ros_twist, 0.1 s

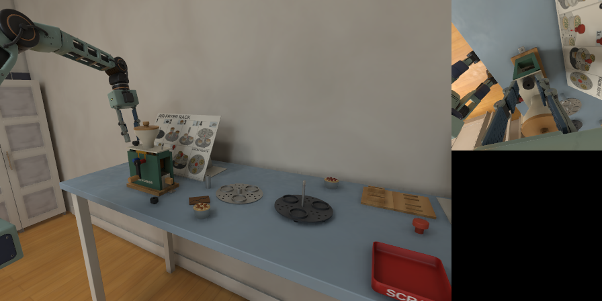R 579 82 205, -6 -25 -97, 98 -21 -1, 40. Base. Camera -81 -690 373, 86 45 -25, 46 -89 -2

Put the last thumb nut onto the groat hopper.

twist: {linear: {x: -0.132, y: -0.023, z: 0.059}, angular: {x: 0.20, y: 0.31, z: 1.16}}
gripper: {position: 0.040}
cmd_vel: {linear: {x: 0.000, y: 0.000}, angular: {z: 0.00}}
